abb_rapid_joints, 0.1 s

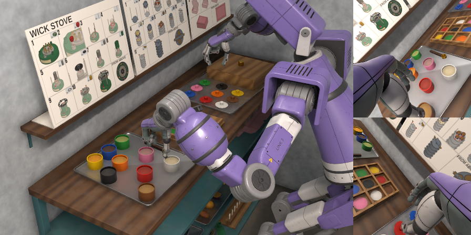R joints 113 58 -58 126 75 -85 42, 481 -153 219, 1 0 -100, 92 39 1, 41, tips 15 18 124, 24 74 125, 6 75 125, -10 40 66. L joints 31 64 40 108 87 -98 -20, 406 444 182, 0 -1 -100, -89 46 0, 59, tips 15 -11 124, 24 -84 125, 6 -85 125, -10 -40 66. Torso joints 350. Base. Camera -150 1377 924, 40 -76 -51, -88 -47 1
T_ROB_R: MoveAbsJ [113.2,58.1,-58.5,125.9,74.9,-84.6,41.8], vmax, fine, tool0;
T_ROB_R: g_MoveTo 41.1;
T_ROB_R: Set_thumb [15.2,18.5,123.9];
T_ROB_R: Set_index [23.8,74.0,125.2];
T_ROB_R: Set_middle [6.0,75.1,124.9];
T_ROB_R: Set_ring [-9.8,40.2,66.0];
T_ROB_L: MoveAbsJ [30.9,63.7,39.9,107.8,86.8,-98.0,-19.7], vmax, fine, tool0;
T_ROB_L: g_MoveTo 59.0;
T_ROB_L: Set_thumb [15.2,-10.7,124.3];
T_ROB_L: Set_index [23.7,-84.3,125.2];
T_ROB_L: Set_middle [5.8,-85.0,125.3];
T_ROB_L: Set_ring [-9.8,-40.1,65.9];
Set_torso [350.3];
Set_base [0.0,0.0,0.0];

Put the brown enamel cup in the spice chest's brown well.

T_ROB_R: MoveAbsJ [105.0,67.4,-58.0,128.6,76.1,-74.8,31.5], vmax, fine, tool0;
T_ROB_R: g_MoveTo 38.7;
T_ROB_R: Set_thumb [15.2,19.2,123.8];
T_ROB_R: Set_index [23.8,73.8,125.2];
T_ROB_R: Set_middle [6.0,74.7,124.9];
T_ROB_R: Set_ring [-9.8,40.2,65.9];
T_ROB_L: MoveAbsJ [30.1,61.2,35.0,101.0,86.1,-94.1,-33.4], vmax, fine, tool0;
T_ROB_L: g_MoveTo 62.4;
T_ROB_L: Set_thumb [15.2,-8.2,124.3];
T_ROB_L: Set_index [23.7,-85.8,125.1];
T_ROB_L: Set_ring [-9.8,-40.1,65.8];
Set_base [0.0,-0.1,0.0];
